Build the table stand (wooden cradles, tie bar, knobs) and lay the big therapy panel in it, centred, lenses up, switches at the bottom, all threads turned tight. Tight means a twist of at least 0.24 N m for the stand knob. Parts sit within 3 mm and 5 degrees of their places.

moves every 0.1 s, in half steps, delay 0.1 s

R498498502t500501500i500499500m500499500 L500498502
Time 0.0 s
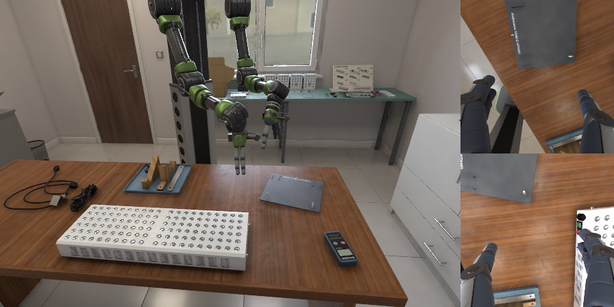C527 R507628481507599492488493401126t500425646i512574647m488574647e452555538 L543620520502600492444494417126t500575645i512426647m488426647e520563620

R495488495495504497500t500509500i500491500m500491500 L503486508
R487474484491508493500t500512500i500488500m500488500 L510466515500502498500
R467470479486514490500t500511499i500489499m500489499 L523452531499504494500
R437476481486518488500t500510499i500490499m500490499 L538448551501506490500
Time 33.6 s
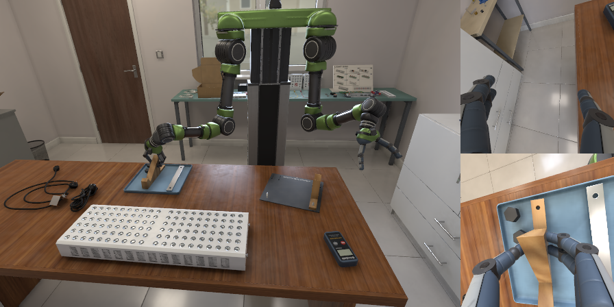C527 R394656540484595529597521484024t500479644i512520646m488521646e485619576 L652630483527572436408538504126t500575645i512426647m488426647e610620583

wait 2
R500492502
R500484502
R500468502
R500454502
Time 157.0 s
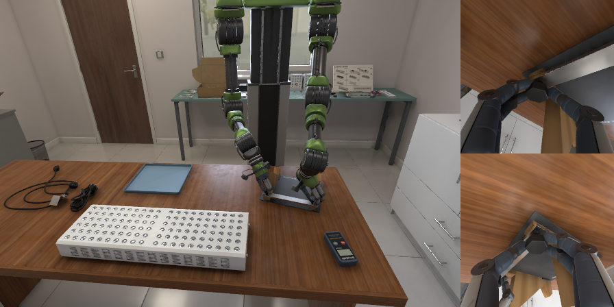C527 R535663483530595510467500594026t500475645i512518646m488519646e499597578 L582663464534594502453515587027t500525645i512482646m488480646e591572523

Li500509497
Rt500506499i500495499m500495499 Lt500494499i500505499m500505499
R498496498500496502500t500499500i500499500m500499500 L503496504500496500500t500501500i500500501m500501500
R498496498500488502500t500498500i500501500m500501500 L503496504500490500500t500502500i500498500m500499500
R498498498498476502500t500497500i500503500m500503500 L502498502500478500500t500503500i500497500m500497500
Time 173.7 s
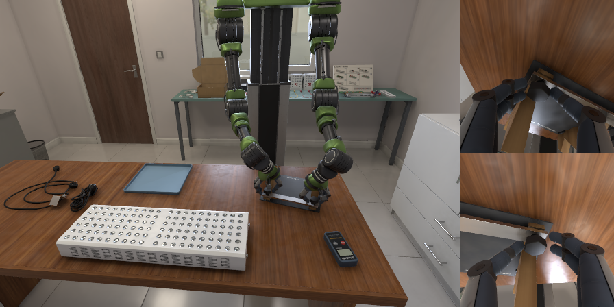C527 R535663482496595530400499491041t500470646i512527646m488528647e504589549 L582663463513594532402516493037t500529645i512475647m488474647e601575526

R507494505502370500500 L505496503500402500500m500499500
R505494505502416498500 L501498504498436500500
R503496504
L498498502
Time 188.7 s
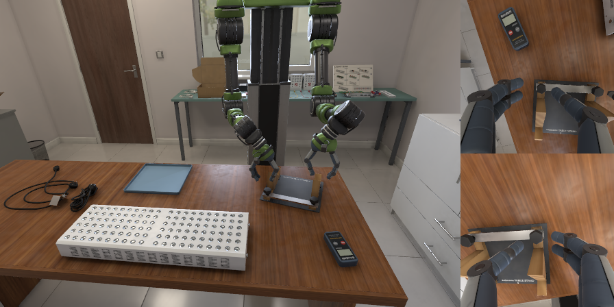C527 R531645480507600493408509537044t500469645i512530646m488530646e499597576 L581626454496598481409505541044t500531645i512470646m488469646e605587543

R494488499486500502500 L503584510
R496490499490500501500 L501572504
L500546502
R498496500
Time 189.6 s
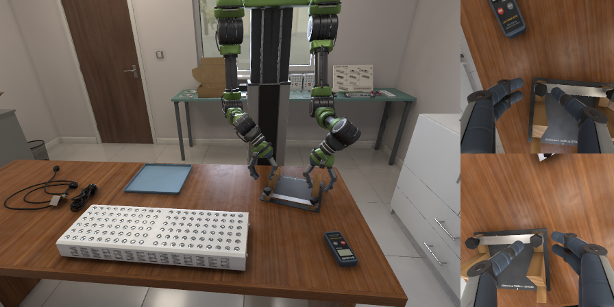C527 R530643479505599484408511537044t500469645i512530646m488530646e499598580 L582642457497598483408504539044t500531645i512470646m488469646e606589546

hold
L498498500
hold
hold
L500500502
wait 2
R494484501t500491500i500508500m500508500 L514480498500510498500t500509500i500491500m500492500
R488472498502502500500t500483500i500517500m500517500 L527464492497522492500t500517500i500483500m500483500
R471468494506508497500t500476500i500524500m500524500 L540458470486534488500t500524500i500476500m500476500
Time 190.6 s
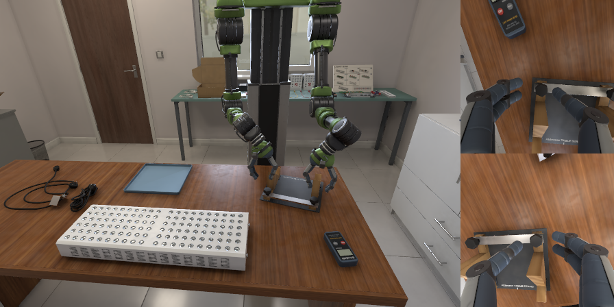C527 R529641479505599484408511537058t500462646i512537647m488537647e499597579 L584640456497598482410505543059t500539646i512463647m488463647e606588545

R454474489511516494500t500474500i500527500m500527500 L545466451475544483500t500523500i500477500m500477500
R439482485519524491500t500473500i500527500m500522501 L549476436465554479500
R431488482525530488500t500480499i500520499m500517500 L551482432460560474500
R422494481528536484500t500488499i500512499m500512499 L552484440459566470500
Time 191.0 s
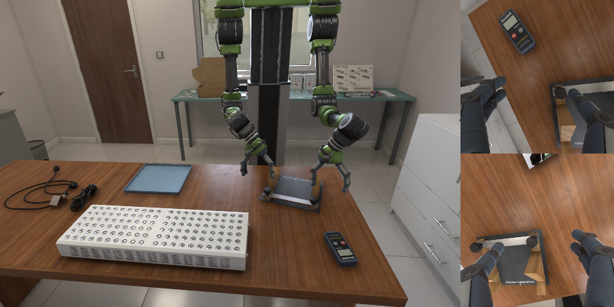C527 R521638476508599492413511547122t500429646i512570647m488567648e498597575 L591636447500594467425522563103t500561646i512441647m488441647e607586541

R416496478529540480500m500507499 L551484448459570470500
R410498477531542477500i500501500 L553484462463574467500i500499500
R408498477531544475500 L554486472467576468500
R406498477530544473500 L556488484473576468500
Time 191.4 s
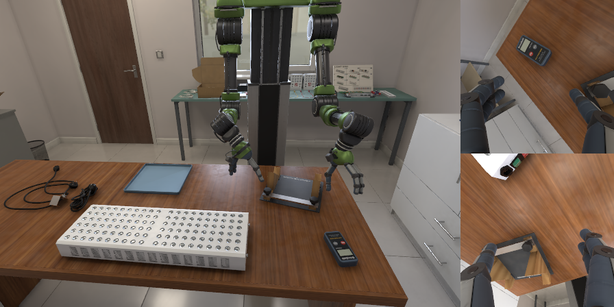C527 R510637473518598504425511565126t500425645i512574646m488574646e496596569 L599634440500586450455545577104t500561646i512440647m488440647e608586540

R406498479528546472500 L558490496477578469500
R406498479526546468500 L558492508482580472500
R406498479524546468500 L559496518486584476500
R406498479519544467500 L561500529493586481500
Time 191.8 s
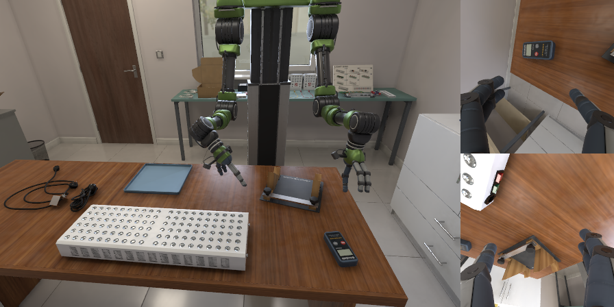C527 R495637470536592512445510583126t500425645i512574646m488574646e491594561 L608632438489580442498559581105t500561646i512440647m488440647e610587542

R406500479519544465500 L562504537498586486500
R406500479517544463500 L560506540499586496500
R406500481515544463500 L558506538499586504500
R406500481511544464500 L558504524493586509500
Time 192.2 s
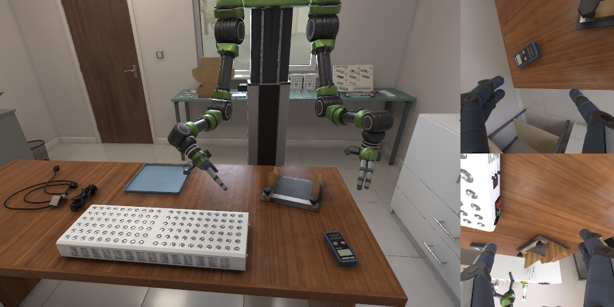C527 R481637466556582511469509595126t500425645i512574646m488574646e483591555 L617633444468580450538559571105t500561646i512440647m488440647e614588544

R409500483509544464500 L560500507488586512500
R417500484507542467500 L562496493482584515500
R427500486506536469500 L561494487480582517500
R444502490503528477500 L557498488483572519500
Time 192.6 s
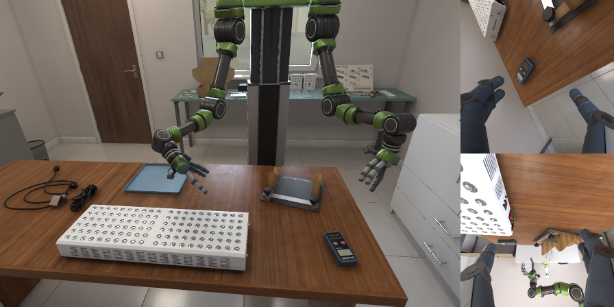C527 R466637462574567498496507600126t500425645i512574646m488574646e473587551 L627633445440573468562568538105t500561646i512440647m488440647e623583538

R461504494502518484500 L551500489486560516500
R477504497 L535500493492540511500
R488502500
hold
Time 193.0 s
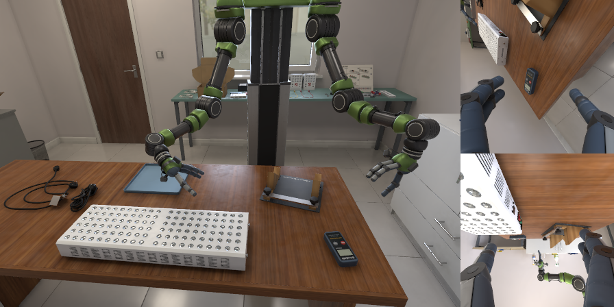C527 R461638461578562493505506600126t500425645i512574646m488574646e469585550 L633633443428567481564574517105t500561646i512440647m488440647e629578532

hold
hold
hold
B501498500
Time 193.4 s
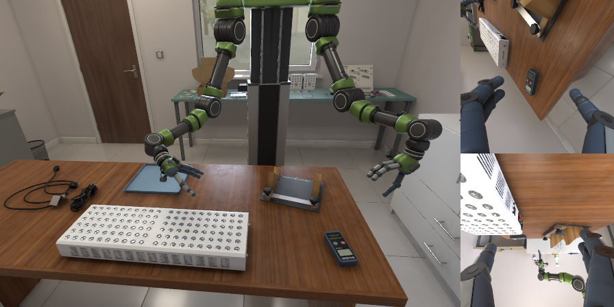C527 R460638461578562493505506600126t500425645i512574646m488574646e469585549 L633633443427567482565575516105t500561646i512440647m488440647e630577531

B502492500
B504484500
B506475500
B509467500
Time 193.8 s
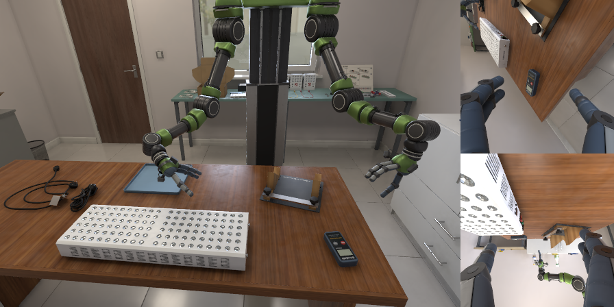C527 R457637460578562493505506600126t500425645i512574646m488574646e466585549 L630633442427566482564575516105t500561646i512440647m488440647e627577530

B510459500
B512453500
B513446500
B515441500
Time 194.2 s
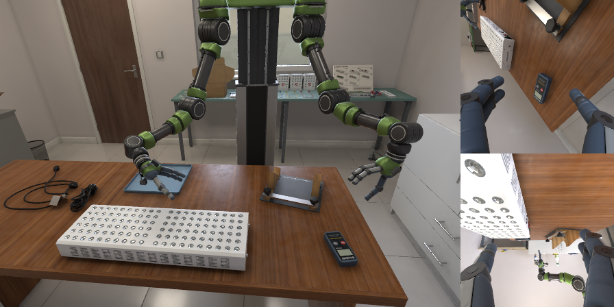C527 R436638454578562493505506600126t500425645i512574646m488574646e444585543 L608633437427567482565575516105t500561646i512440647m488440647e606577525

B516436500
B517433500
B517430499
B518429499
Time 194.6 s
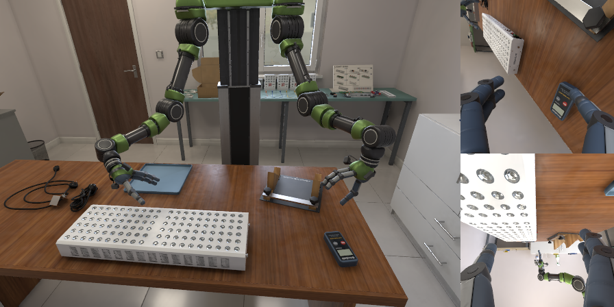C527 R412638449578562493505506600126t500425645i512574646m488574646e424585538 L585633431427567482565575516105t500561646i512440647m488440647e586577520

B518428500
B518428500
B517429500
B517432500
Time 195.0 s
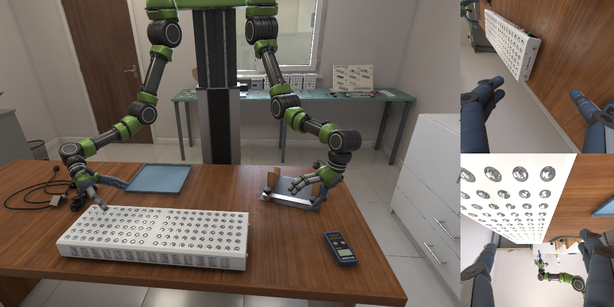C527 R382638442578562493505506600126t500425645i512574646m488574646e394585531 L554633424428567482565575516105t500561646i512440647m488440647e556577513

B516436500
B515441499
B514446499
B512452500
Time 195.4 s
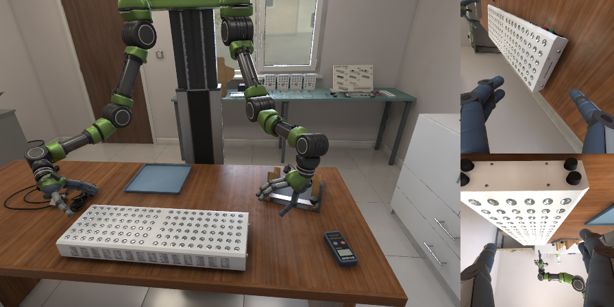C527 R355638435579561493505506600126t500425645i512574646m488574646e367585525 L528633418428567483565574516105t500561646i512440647m488440647e529577506

B510459500
B508467500
B506475500
L505500503 B504483500
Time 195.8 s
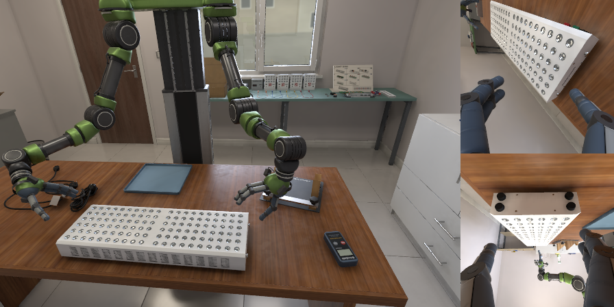C527 R338638431579561493505506600126t500425645i512574646m488574646e347585520 L510633413428567483565574516105t500561646i512440647m488440647e509577501

B502491500
hold
hold
hold
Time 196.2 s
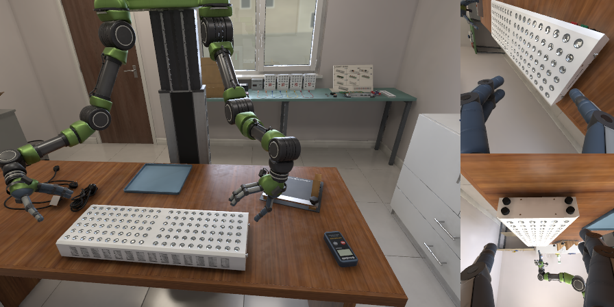C527 R336638431578562493505506600126t500425645i512574646m488574646e345585520 L509633413428567483565575516105t500561646i512440647m488440647e506577501

hold
hold
hold
R500506502e499504496 L500504502e501504496
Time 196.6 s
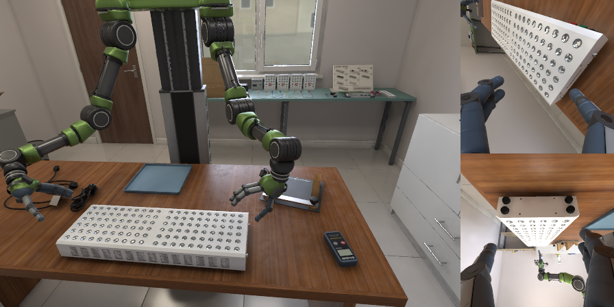C527 R336638431578562492505506600126t500425645i512574646m488574646e345585519 L509633413428567483565575516105t500561646i512440647m488440647e506577501

R502518502e499518496 L500520502e501518496
R502538502e497536496 L503540504e501534496
R500554502e497548494 L500556502e501546496
R500564502e497552494 L500564502e501552496
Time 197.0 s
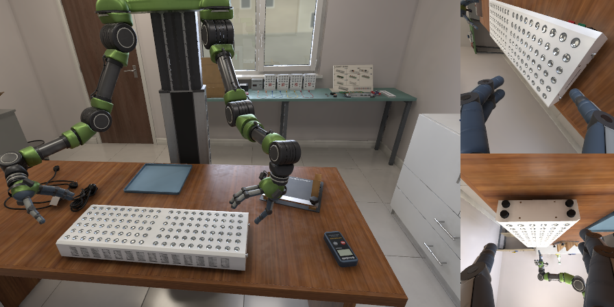C527 R336643431578562492505506600126t500425645i512574646m488574646e345589519 L509638413427567483565575516105t500561646i512440647m488440647e506581501

R500564502e497554494 L500562502e501554496
R500552502e500556498 L500552502e500554498
R500534502e500548500 L500534502e500546498
hold
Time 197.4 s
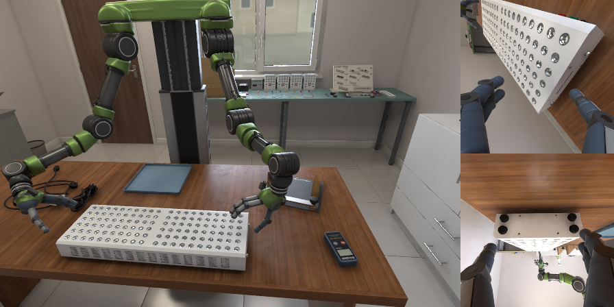C527 R336652431578562493505506600126t500425645i512574646m488574646e345596519 L509647413427567483565575516105t500561646i512440647m488440647e506588500

hold
hold
hold
R502514502 L500512502
R502528500 L502526502
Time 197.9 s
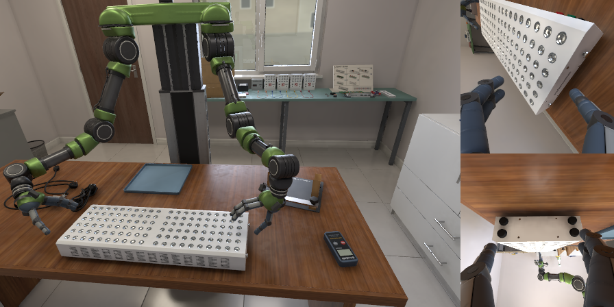C527 R336653431578562493505506600126t500425645i512574646m488574646e345600519 L509648413428567482565575516105t500561646i512440647m488440647e506592501

R504540499 L502540500
R504544499500502500500 L502542500
R504532499 L502532500
R502518502
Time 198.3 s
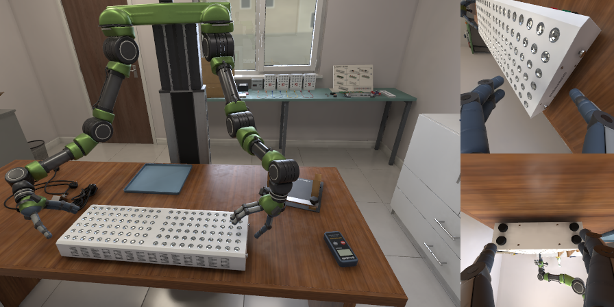C527 R337659430579561492505506600126t500425645i512574646m488574646e344599518 L509654413427566483565575516105t500561646i512440647m488440647e507590499

hold
hold
hold
hold
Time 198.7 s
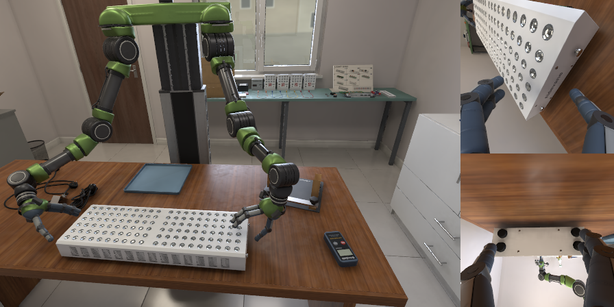C527 R337661430578562492506506600126t500425645i512574646m488574646e344599517 L509655413427567483565575516105t500561646i512440647m488440647e507590499

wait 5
L501498504
hold
hold
hold
R510508499 L492508501
R520518497 L486516498500500498500
R528524496 L477522497
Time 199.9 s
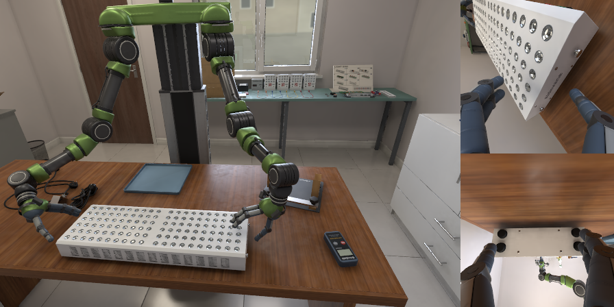C527 R337661430578562492506506600126t500425645i512574646m488574646e344599517 L509656413428567482565575516105t500561646i512440647m488440647e507591499

R530524498498498500500 L477522495
R530520498 L477518495
R526514498 L479514497
R522508499 L481508497
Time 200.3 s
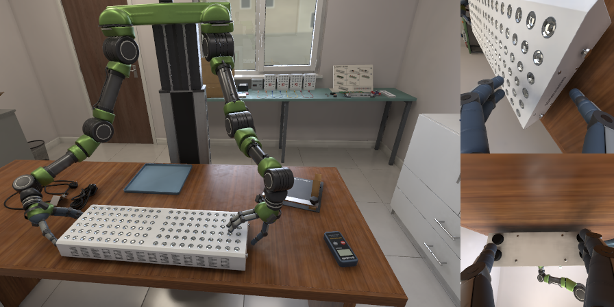C527 R342665429578562492505506600126t500425645i512574646m488574646e345599517 L505660412428567483565574516105t500561646i512440647m488440647e505590498

R520504501 L484504498
R518502499 L486502498
R518500499
R518498499 L494500501
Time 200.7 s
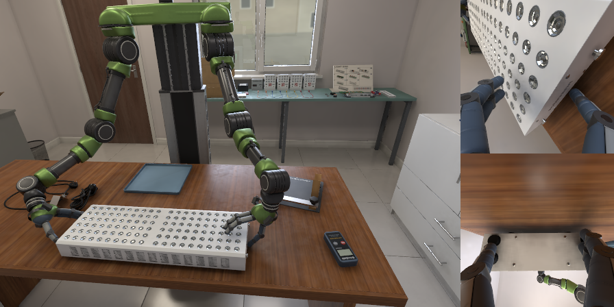C527 R345666429578562492505506600126t500424645i512574646m488574646e347600517 L502661411428567483565574516105t500561646i512440647m488440647e504590498

R520498501 L496498501
R521494503496498501500
R521488505490496501500
R521482507484496500500 L496500501t500498500
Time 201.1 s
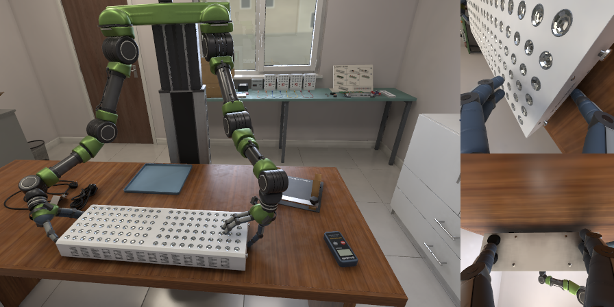C527 R345666429578562490507507599126t500424645i512574646m488574646e349601520 L501661411428568483566574516107t500564645i512440647m488440647e504590498

R522476509478496501500t500501500 L496498503
R522470513470496502500 L494498503t500497501
R523466517464494503500 L492498503t500496501
R521464517462494504500t500499500 L488498504t500495501
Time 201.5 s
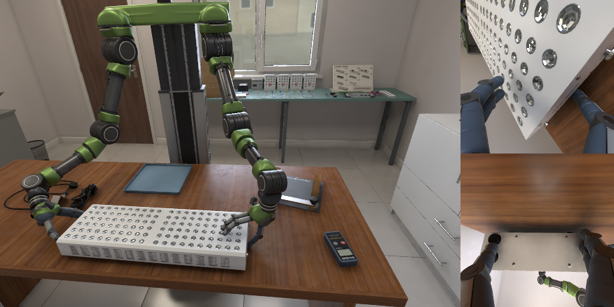C527 R346665430577562485508514599126t500426646i512574646m488575646e351604524 L501660410429568483566573516108t500565645i512440647m488440647e503591498

R520464515462492504500m500499501 L486498504t500494501
R518468512466492503500 L484496502t500493502
R518472510472492502500t500498499 L484496502t500493502
R517478508478490501500 L488496502t500492502
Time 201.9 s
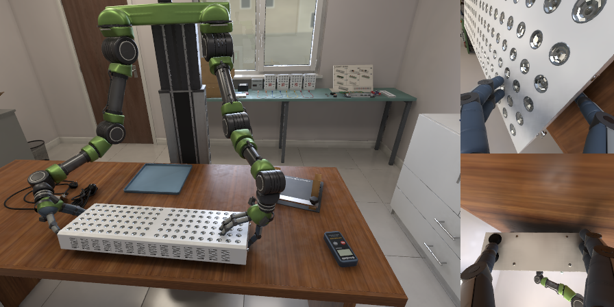C527 R346663432576561477509525596126t500427646i512574646m488575646e354607529 L499660410429568483566573516109t500566645i512440647m488439646e503591498

R517480504482490501500t500497499m500498501 L490498503
Rt500496499 Lt500489502
hold
Lt500488502m500503501
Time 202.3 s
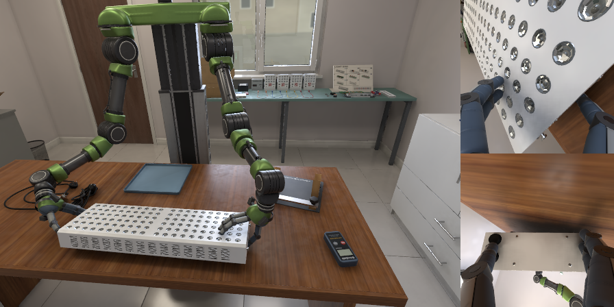C527 R346662432576560476509527596126t500426646i512574646m488574647e354607530 L499660409429568482566574515110t500566644i512440647m488437646e503591498

Rt500496498m500498500 Lt500487503
Lt500492502i500504500
Lt500496502m500502501
Lt500497501i500505500
Lt500489502i500502500m500506501
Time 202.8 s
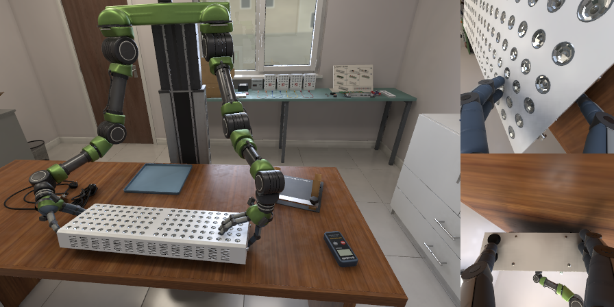C527 R346662432576560476509527596126t500425646i512574646m488574646e354607530 L499660409428568482566574515110t500566644i512441647m488437646e502591498

R517482504t500497498 Lt500476503i500510501m500515502
Lt500464502i500518502m500523502
Lt500463501i500521501m500526502
Li500521501
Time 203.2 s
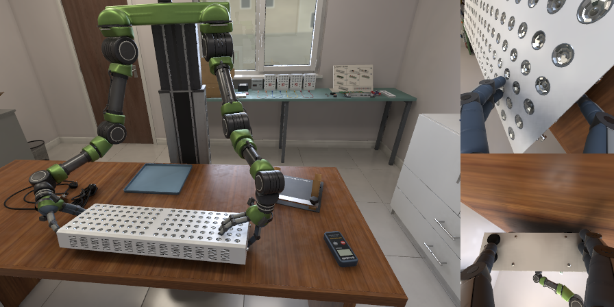C527 R346662432576560476509527596126t500425645i512574646m488573646e354607530 L498660409428567482566574514107t500565644i512443647m488438646e503591498

R517484504488490502500m500500501 L493496509t500467501i500521501m500526502
R516486502492490501500 Li500521501
R514488500496492501500 L491492509
R514494496504492497500t500497499
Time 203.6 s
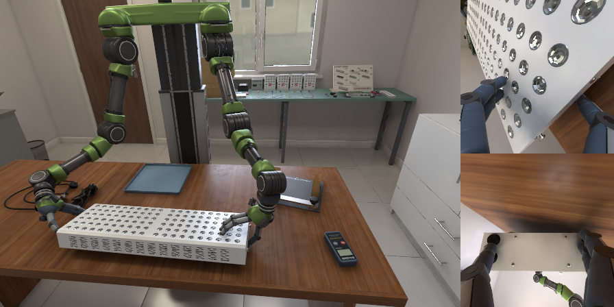C527 R346663431576561477508526596126t500425645i512574646m488573647e354606529 L499660409427565482564576513102t500562644i512445647m488440647e503591498

R511500494510492497500 L491488509
R509504493516492496500m500501499 L491484507
R507506491520494497500 L489482506
R505508491520494497500m500502499 L488480504
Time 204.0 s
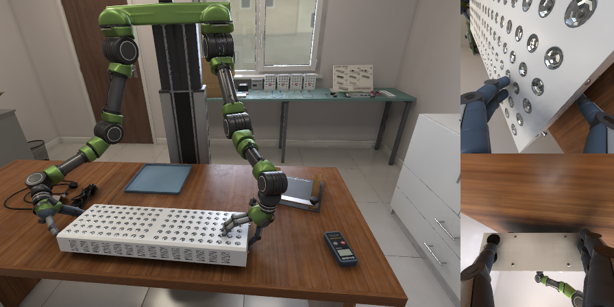C527 R346665430577562484507516598126t500424645i512574646m488572647e351604523 L500661410426565482564576514096t500563644i512451648m488449648e503591499

R503506492516494498500
R498500500508494497500t500499500 L486478502m500512500
R496496511m500502499
R494498515
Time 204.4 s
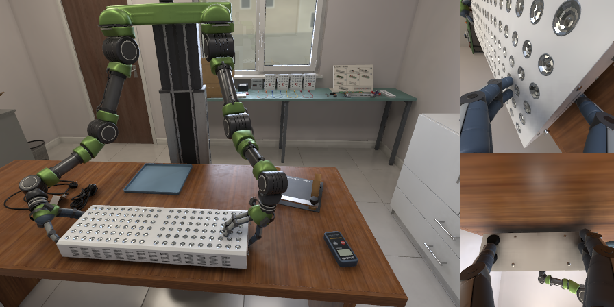C527 R346666429578562491507505600126t500423645i512574646m488574647e348601519 L500660411426565482563576516092t500563644i512454648m488454648e503592499

R498498514
R504498512t500502501 L485480496
R511496508 L483478496
R515494504t500502501 L479478495
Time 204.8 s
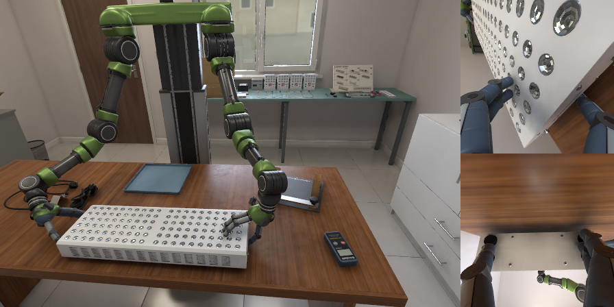C527 R346666430578562492506505600126t500423645i512574646m488574646e348601520 L499660410426565482563576516092t500563644i512454648m488454648e503591499

R516490502t500501500 L475480496
R516486502t500502500 L475480496
R516480502498498498500 L477480497
R516472502 L480478499
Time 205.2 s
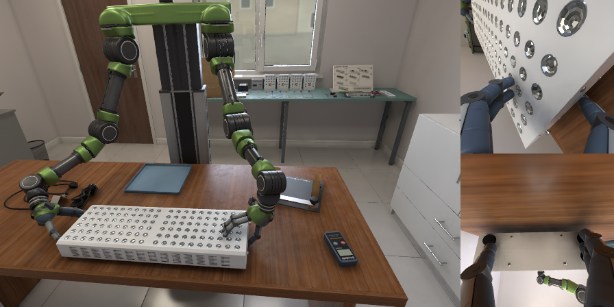C527 R346666430578562492506505600126t500424645i512574646m488575646e349602521 L499660410427566482564575515093t500566644i512456648m488456648e503591499

R516464502m500499501 L480476501
R516456502 L480474501
R516450502m500498501 L482472501
R516450502t500499500m500497501 L482470503
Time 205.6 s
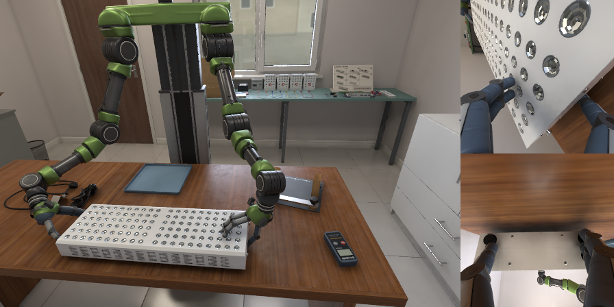C527 R346664430577563492507505600126t500426646i512574646m488576646e350603523 L498660409427566482564576515094t500568643i512458648m488457648e502592499

R518454501 L484470502
Rm500497501
Rt500498500m500497501
hold
